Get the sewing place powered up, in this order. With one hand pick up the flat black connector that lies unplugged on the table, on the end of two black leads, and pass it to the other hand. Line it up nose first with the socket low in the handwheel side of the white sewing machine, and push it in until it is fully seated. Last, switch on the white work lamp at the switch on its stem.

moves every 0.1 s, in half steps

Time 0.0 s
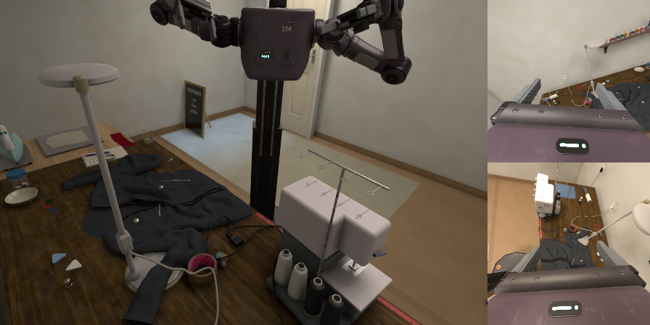C530 R462526493520573435427467440110e410512594 L563515459426516435444538574110e654559534

R499500503 L499498503
R499504503 L499504503
R499514503e499516498 L502516503e500518500
R502530503e499532498 L502532503e500534500
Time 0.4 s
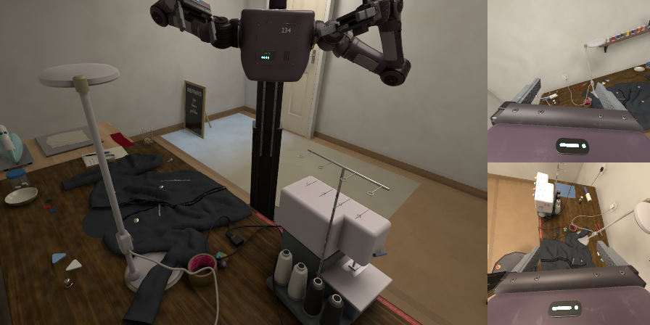C530 R462529493520573435427467440110e410513594 L563518459426516435444538574110e654560534

R502544503e500542500 L501544502e498544501
R499550503e498546501 L501548502e498550504
R499548503e499546498 L499546503e498548504
R500540504e499540498 L500540504e500540500
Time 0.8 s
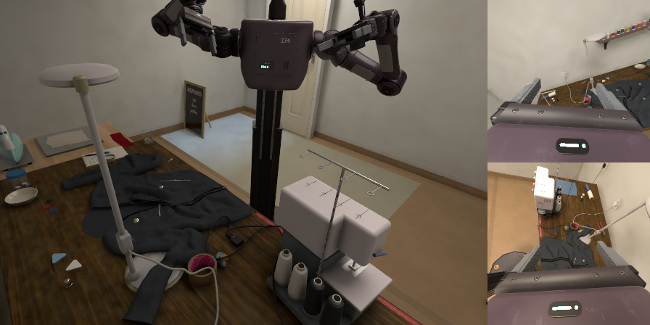C530 R462538493520573435427467440110e410523594 L563527459426516435444538574110e653571535

R500538504e499538498 L500538504e502540499
R499538503e499538498 L500538504e502538499
R501538502e499538498 L501540502e500540500
R501536502e500538500 L501536502e499538498
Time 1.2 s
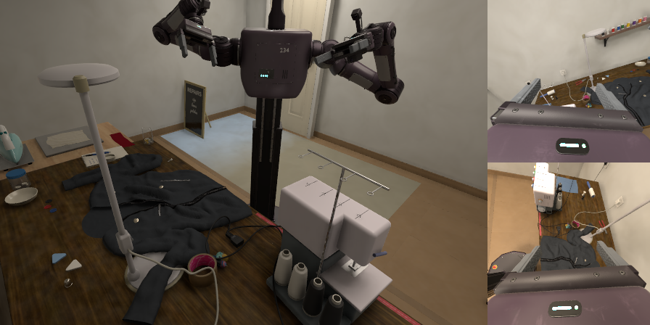C530 R462548493520573435427467440110e410532594 L563537459426516435444538574110e653580535

R499528503e502532499 L501528502e504530495
R499514503e502518499 L499514503e504514495
hold
L500498504
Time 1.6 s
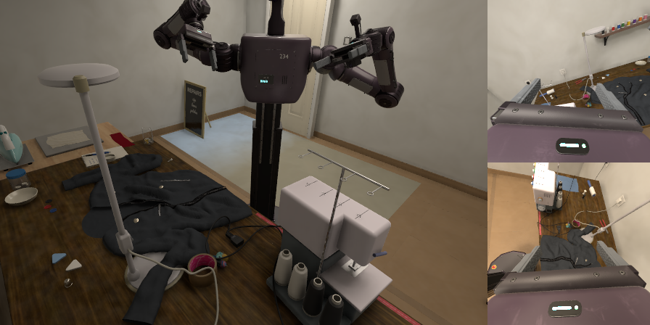C530 R462551493520573435427467440110e410536594 L563540459426516435444538574110e654584534

hold
hold
R505510497504500495495 L501500502
R512524488507498489490
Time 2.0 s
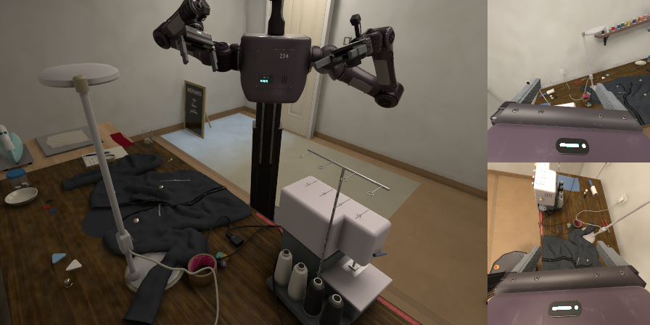C530 R463552493521574436426469440110e410536593 L563540459426516435444538574110e654584534

R521544478512496481500
R529560466519496474484
R535576458523494469500
R540586450523494469495
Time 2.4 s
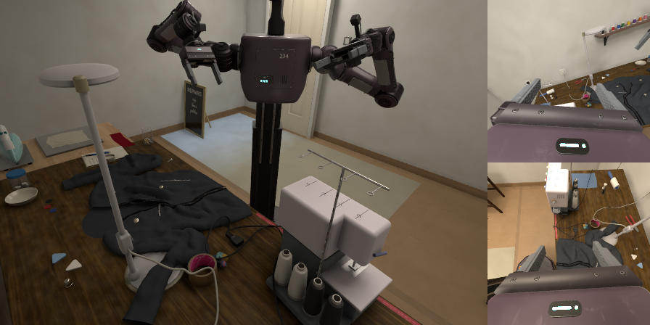C530 R469565485538576448425492434094e405539582 L563540459426516435444538574110e654584534

R541590449523494472500
R540592450522494475494
R536592448519494481500
R533592447516494488493
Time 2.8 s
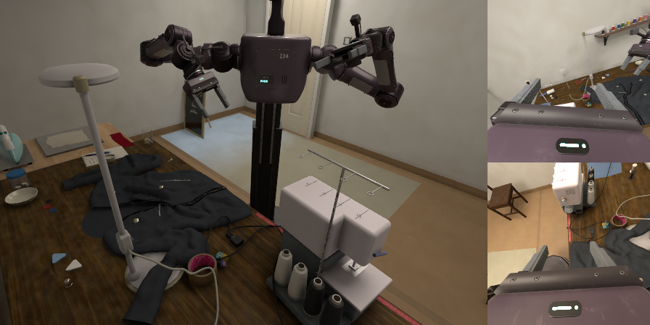C530 R477585473554575463429517431083e401551561 L563540459426516435444538574110e654584534

R532592448515494493500
R530594449512494497493
R530594449509494504500e532562417
R527594448506496510492e533542424
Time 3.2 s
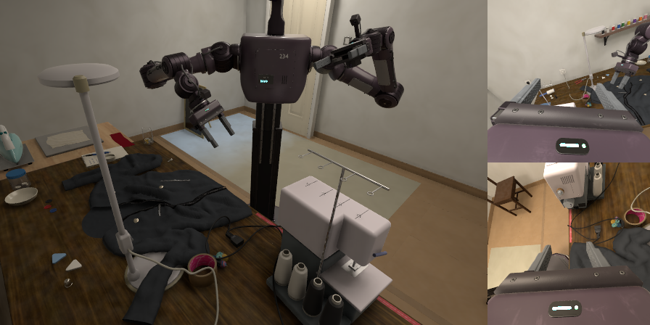C530 R484609460557578474433526430062e406570541 L563540459426516435444538574110e654584534

R523594446505496516500e537526422
R521596445504496521496e542522423
R518596445501498525500
R516598446500500531500
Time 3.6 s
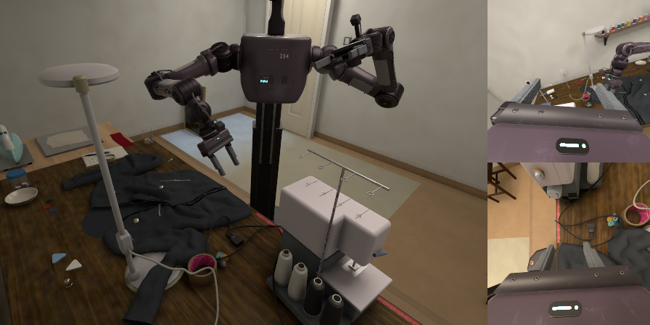C530 R489631447545587479432518429057e415576524 L563540459426516435444538574110e654584534

R514600447497500534500
R514598449497502537500
R512598451495504538500
R513596452495504538500
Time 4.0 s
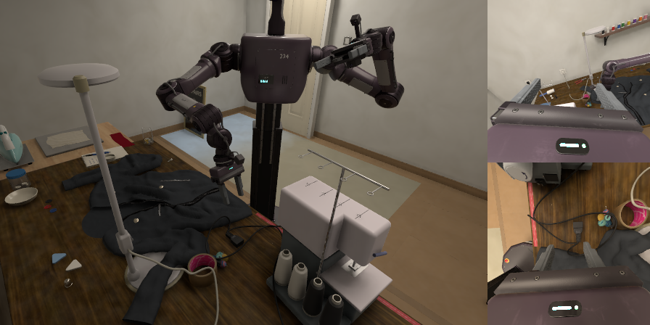C530 R492654436519595477429498430057e430582510 L563540459426516435444538574110e654584534

R512586458496504535500
R509572464496506528500
R506550475497506518500
R503530486497504511500
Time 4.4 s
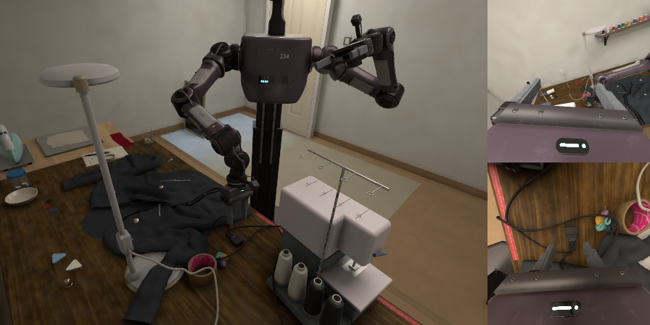C530 R495668429501597476428484432057e445585501 L563540459426516435444538574110e654584534

R499512494
hold
hold
hold
hold
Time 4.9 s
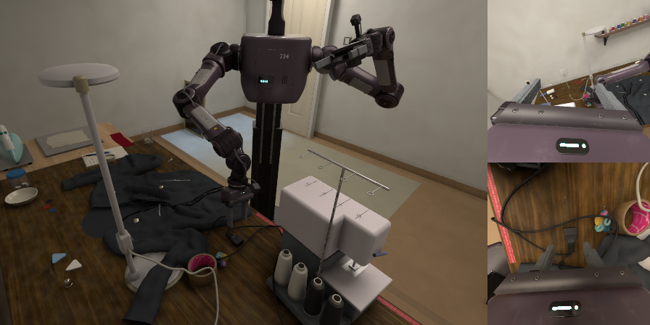C530 R495669428500597475428483433057e447586501 L563540459426516435444538574110e654584534

hold
hold
R498498504
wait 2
R499498503
hold
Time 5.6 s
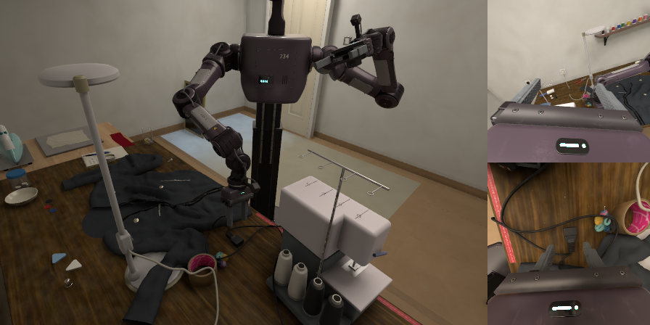C530 R495669429500597475428483433057e446586501 L563540459426516435444538574110e654584534

R500502500 L496500500502498503494
R500510496 L490504492507494507500
R501524490 L486512481513486513488
R501540483499500498500 L480520468521478522500
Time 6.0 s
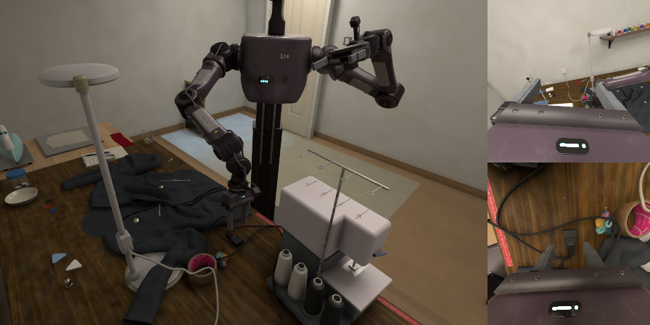C530 R495673427500597475428483433057e448587500 L561542455430515431436527571105e653583533

R502546480498500497500 L473526460527474533482
R500544481 L468532456533468539500
R502538487 L467536454536466544494
R499534491497500499500 L468538459535464546500
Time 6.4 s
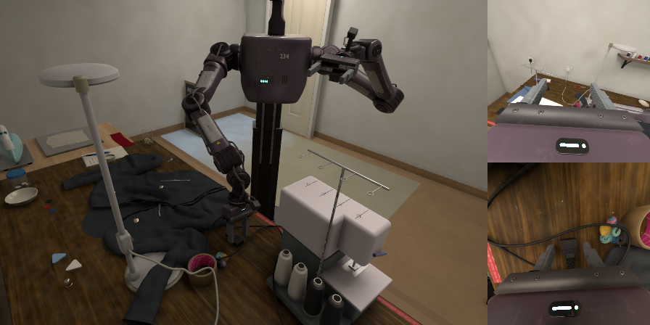C530 R496683422501597475428483433057e455589499 L555550445443515419418488555086e648586525

R500526496 L469542465535464546494e443542446
R499516498 L472542470533466546500e437546454
R498508501500500500460 L473544474531466547494
R498506501500500500460 L475548478532464548500
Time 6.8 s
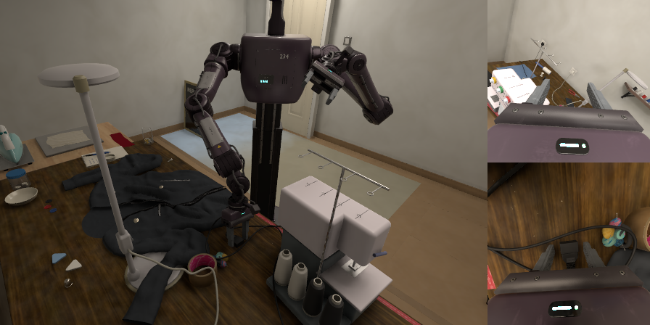C530 R496686422501597475428483433057e457590499 L549559438460519410419447525074e636595515

R498506501500500500460 L474550481530464550494
L476552484528464551500
L478554490527464549493
R493504497497502502460 L478554495526464550500
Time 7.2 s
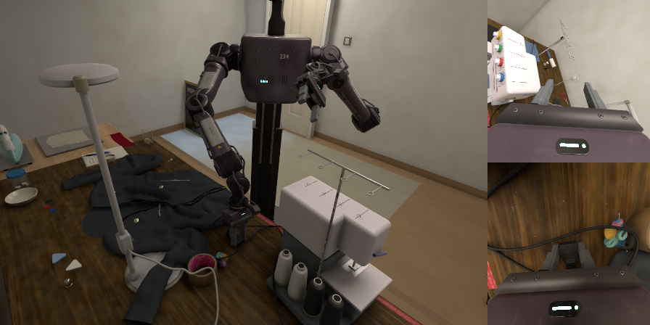C530 R496686422502597476428485432036e458590499 L544570435475526407439421494061e625603513

R495502499497500502490 L478554499524464551494
R495502499497500502490 L479558501521462550500
R495498499498502501490 L479560504519462550493
R493488500498502501500 L477562505519462550500
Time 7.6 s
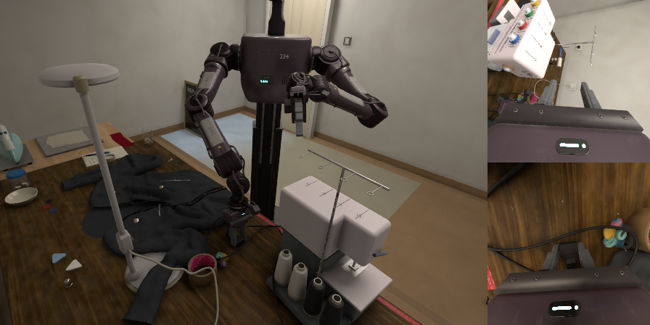C530 R496686422501597475428484433035e458591499 L539585434491536407485407465048e627595507

R496472500 L476566510518460552493
R499456503 L473566517515460552500
R500450504500502500500 L474568518514460550496
R501450502500506500500 L472572519512460551500
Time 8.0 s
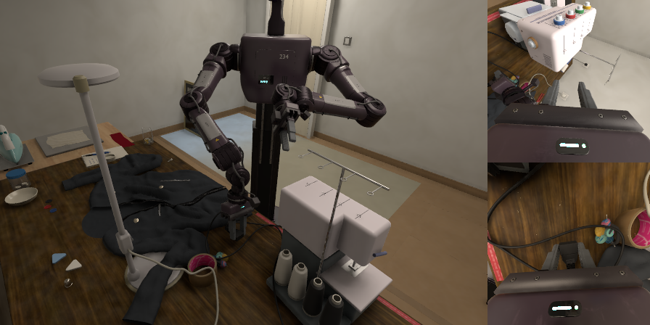C530 R496677421501597474427483434035e454588499 L533600437503546411533416457037e621591500

R503454498501514497500 L470574520511458552500
R508458498502522492500 L469576519511458552500
R520458502502530487500 L466578521508458551500
R534456505500538481500 L464580522505456551500
